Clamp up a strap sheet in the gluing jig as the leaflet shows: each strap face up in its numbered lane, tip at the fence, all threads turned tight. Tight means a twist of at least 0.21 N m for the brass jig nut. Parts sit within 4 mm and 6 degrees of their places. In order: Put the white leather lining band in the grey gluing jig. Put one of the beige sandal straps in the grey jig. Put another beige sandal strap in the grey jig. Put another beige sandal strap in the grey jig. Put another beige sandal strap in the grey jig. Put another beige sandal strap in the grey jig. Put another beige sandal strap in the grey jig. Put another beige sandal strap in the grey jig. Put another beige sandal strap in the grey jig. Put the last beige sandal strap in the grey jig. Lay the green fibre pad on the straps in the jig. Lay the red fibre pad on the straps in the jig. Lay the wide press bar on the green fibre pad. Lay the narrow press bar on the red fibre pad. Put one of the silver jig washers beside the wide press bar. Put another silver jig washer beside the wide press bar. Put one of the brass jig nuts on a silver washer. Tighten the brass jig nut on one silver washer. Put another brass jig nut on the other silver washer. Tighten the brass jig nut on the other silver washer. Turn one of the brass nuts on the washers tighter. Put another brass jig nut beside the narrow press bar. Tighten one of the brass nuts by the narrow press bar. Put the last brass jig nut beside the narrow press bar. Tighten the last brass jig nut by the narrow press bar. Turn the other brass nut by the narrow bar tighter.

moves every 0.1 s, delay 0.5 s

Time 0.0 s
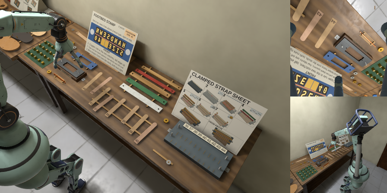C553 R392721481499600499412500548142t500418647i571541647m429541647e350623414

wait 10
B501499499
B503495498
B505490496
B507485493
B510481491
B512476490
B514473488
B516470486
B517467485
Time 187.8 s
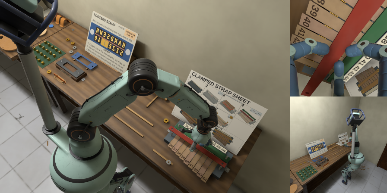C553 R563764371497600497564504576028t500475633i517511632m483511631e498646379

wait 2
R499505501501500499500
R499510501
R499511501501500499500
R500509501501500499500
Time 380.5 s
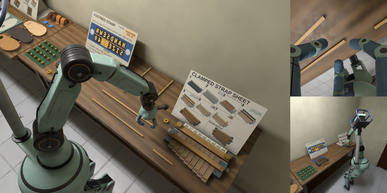C553 R497756404500600499468500405042t500471647i525515646m475515646e437630386

R451502534500470501500
R452502534501470501500
R451501534501470501500
R451501535500470501500
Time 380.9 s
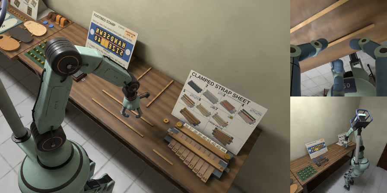C553 R476756419501600500499500400042t500471647i525515646m475515646e427627389

R451502535500470501500
R451502534501470501500
R452502534501470501500
R451502535500470501500
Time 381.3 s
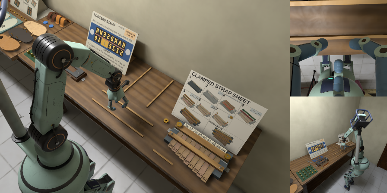C553 R454757434501600500543499410042t500471647i525515646m475515646e420626392

R451502535500470501500
R451502535500470501500
R451502534500469501500
R451502534500469501500
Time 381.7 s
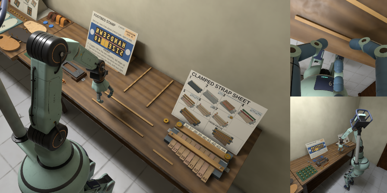C553 R433758449501600500578499438042t500471647i525515646m475515646e414627399

R450502535501469501500
R451502535501470501500
R451501535500470501500
R452501535500470501500
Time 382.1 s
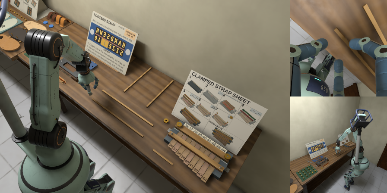C553 R412759463501600499598498479042t500471647i525515646m475515646e408630408

R451502534500470501500
R451502534500470501500
R451502534501470501500
R452502534501470501500
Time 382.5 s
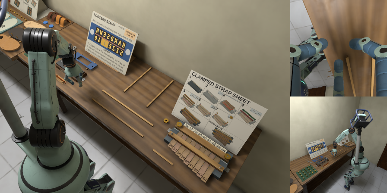C553 R390759478501600500597499525042t500471647i525515646m475515646e399636418

R452502534501471500500
R451502534501472500500
R452503533500476500500
R453506533500481501500
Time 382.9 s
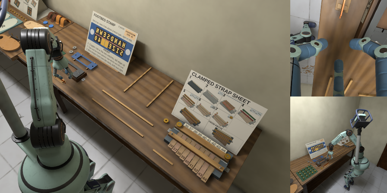C553 R369760493501600499576500565042t500471647i525515646m475515646e388645429

R460517528501487501500
R470528521501492500500
R484529511
R495523504501499501500
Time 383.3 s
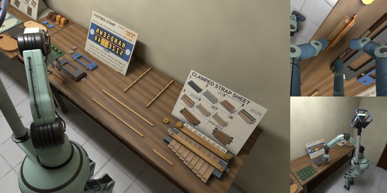C553 R347761508501600500541500591042t500471647i525515646m475515646e376660438

R500512501
hold
hold
hold
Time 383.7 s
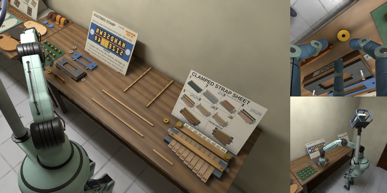C553 R332769519501600499524501597042t500471647i525515646m475515646e366679445

hold
R501500500
hold
R501500500
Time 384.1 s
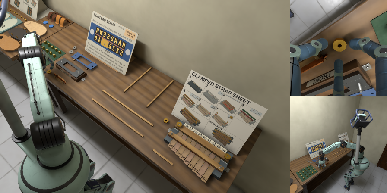C553 R331774519500600500524500597042t500471647i525515646m475515646e366680446

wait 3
R501508499
R502515499
R502516500
R501512500
R501510500
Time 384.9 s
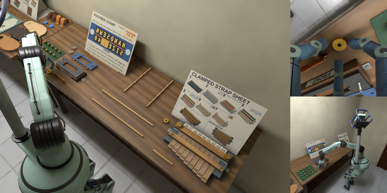C553 R331774519500600500524500597042t500471647i525515646m475515646e366680446

R500508500
R500505500
R500501500
hold
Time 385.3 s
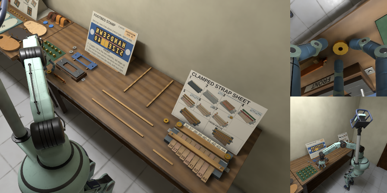C553 R332779519500600500524500597042t500471647i525515646m475515646e366682447

hold
R500500501t500511500i491494500m509494500
Rt500504498i495497498m505497498
R500500501t500510496i488493495m512493495
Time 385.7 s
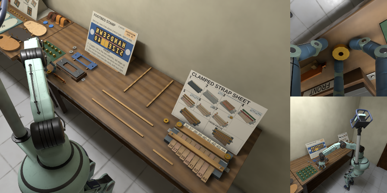C553 R332782519500600500524500597042t500471646i525515646m475515646e366684447

R500500501t500512495i484491492m517490492
R501500502m515492493
Rm513493495
Rm513493494
hold
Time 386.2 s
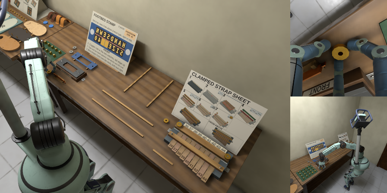C553 R332782519500600500524500597030t500477646i520511646m480511646e366684447

hold
hold
hold
hold
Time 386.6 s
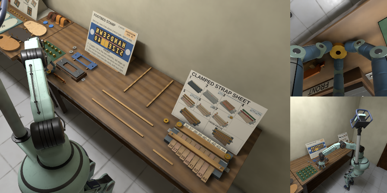C553 R332782520500600500524500597024t500480645i517510644m483510645e366685447

R498497500
R495494500
R495491500
R496490500
R497488500
R498486500
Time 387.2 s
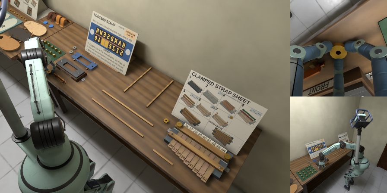C553 R332782520500600500524500597024t500480645i517510644m483510645e366684447

R499477499
R502468497
R518466488500497500500
R535472479500495500500
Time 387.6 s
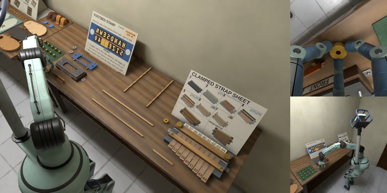C553 R330777520500600500524500597024t500480645i517510644m483510645e366683446

R546483473500493500500
R550494470499490499500
R551499469499488499500
R551499469499487500500
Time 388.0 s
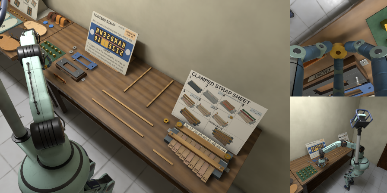C553 R333765518500600500522500598024t500480645i517510644m483510645e368673443

R552499468499486500500
R551499469499486499500
R551500469499486499500
R551500469500487499500
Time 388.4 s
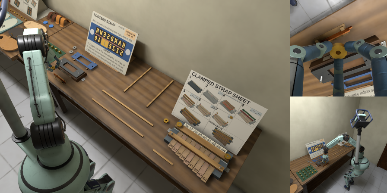C553 R354761505500600501508499600024t500480645i517510644m483510645e381653435

R552500468500487499500t500511495i488493495
R551499469499486499500
R551499469499486499500
R552499469499486499500
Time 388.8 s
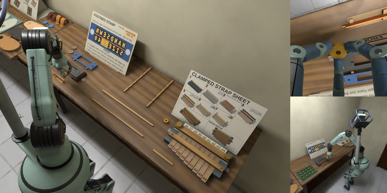C553 R377761491499600500487500599024t500480645i517510644m483510645e394642426

R551500469499486499500
R551500469499486499500
R551499470499487499500
R552499470500486499500
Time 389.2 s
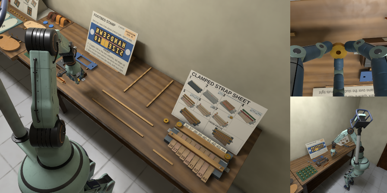C553 R399760477499600501466499594024t500480645i517510645m483510645e404635416

R552499469500486499500
R552500469499486499500
R551500469499486499500
R551499469499487499500
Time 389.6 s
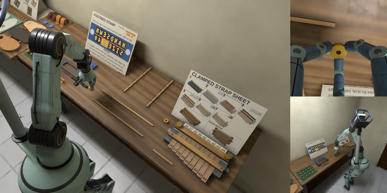C553 R422760463499600500447499585024t500480645i517510645m483510645e413631408

R552499469499487498500
R552499469499486498500
R553500469499486499500
R552500470499486499500
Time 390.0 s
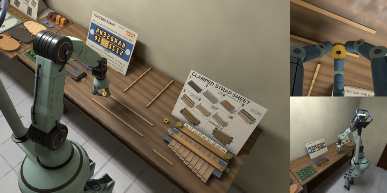C553 R444760450499600501430499572024t500480645i517510645m483510645e420629401

R552500469499486499500
R553499469499486499500
R553499469500486499500i487493493m512492494
R553499469500486499500
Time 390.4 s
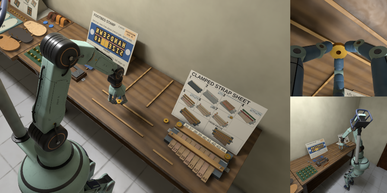C553 R466760436499600500417499556024t500480645i517510645m483510645e428630396

R553500469499487499500
R552500469499488499500
R552499469499490499500
R552499469499492499500
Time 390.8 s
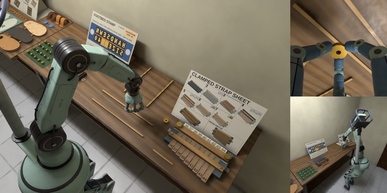C553 R489760422499600501407499537024t500480645i517510645m483510645e438633392

R550499470499494499500
R545500473
R535500479500499499500
R523500486
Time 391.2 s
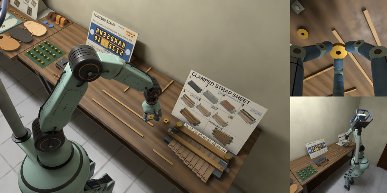C553 R511759408499600500402499519024t500480645i517510645m483510645e450639388

R511499494
hold
hold
hold
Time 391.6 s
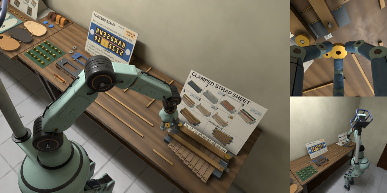C553 R531759397499600500401499513024t500480645i517510645m483510645e461646383

hold
hold
hold
R501506497
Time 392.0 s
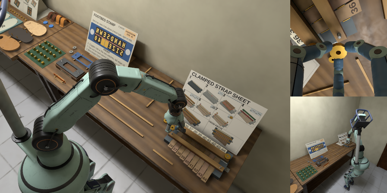C553 R533759395500600500401500513024t500480645i517510645m483510645e462648383

R501512494
R501512495
R501510497
R500508499
R500507500
R500507500
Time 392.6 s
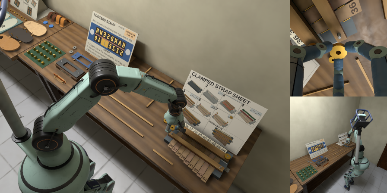C553 R534761394500600500401500513024t500480645i517510645m483510645e463649382

R500507500
hold
Ri489492495m514493494
hold
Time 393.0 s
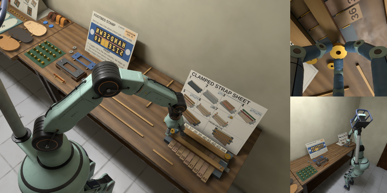C553 R534765393500600500401500513024t500480645i517510645m483510645e465650382

hold
R500502500
R500499499
hold
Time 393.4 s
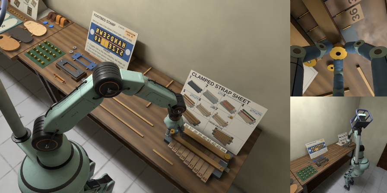C553 R534766393500600500401500513023t500480645i516510644m482510645e465651383

R500500499
R500502499
R500504500
R500504500
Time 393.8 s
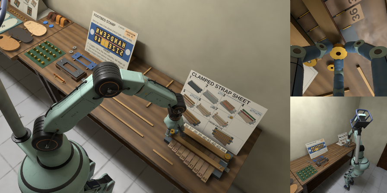C553 R534766393500600500401500513024t500480645i517510645m483510646e465651382

hold
hold
Rt500510496i487493493m513492493
R500500500
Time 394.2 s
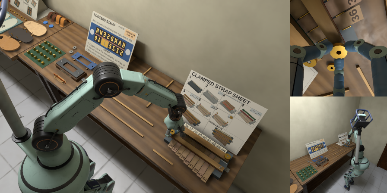C553 R534767393500600500401500514024t500480645i518510645m483511646e465651382

R500503500
R500505500
R500504500
hold
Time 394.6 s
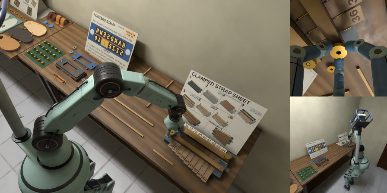C553 R534768393500600500401500514024t500480645i518510645m483511646e465651382

hold
R500503500500524500500
R500503500500549500500
R500503500501557501500
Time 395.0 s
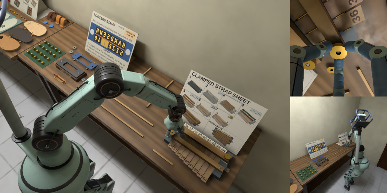C553 R534768393500600500401500514023t500480645i517510645m483510645e466652382

R500503500501559501500
R500503499500560500500i487495494m512491493
R500503499500560500500
R499503500501559500500
R500503500501558500500
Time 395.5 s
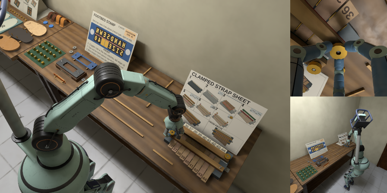C553 R534768393500600500417500556023t500480645i518509645m484510645e466652382

R500503500501559501500
R500502500501559501500
R500502500500559500500
R499502500500559500500
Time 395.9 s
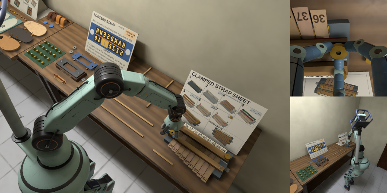C553 R534768393501600500492500600024t500480645i517510645m483510645e466652383

R499502500501559500500
R500502500501559500500
R500502500501559500500
R500502500501559500500
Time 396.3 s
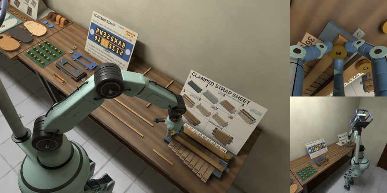C553 R534768393500600500572500569024t500480645i517510645m483510645e466652383

R500502500501559500500
R500502500501559500500
R500502500500558500500
R500502500500559500500
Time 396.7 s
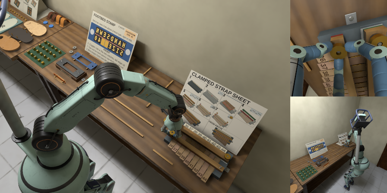C553 R534768393500600500599500488024t500480645i517510645m483510645e466652383

R500502500501559500500
R500502500501559500500
R500501500500559500500
R500501500500559500500
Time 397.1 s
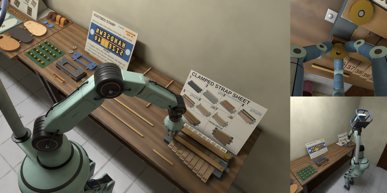C553 R534768393500600500554500416024t500480645i517510645m483510645e466652383

R500502500501559500500
R500501500501555500500
R500501500500534500500
R500501500500512500500
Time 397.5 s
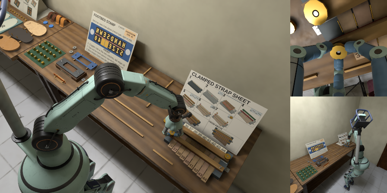C553 R534768393500600500469500405024t500480645i517510645m483510645e466652383

hold
hold
Rt500508497i491495496m510494496
Rt500503499i497498499m503498499
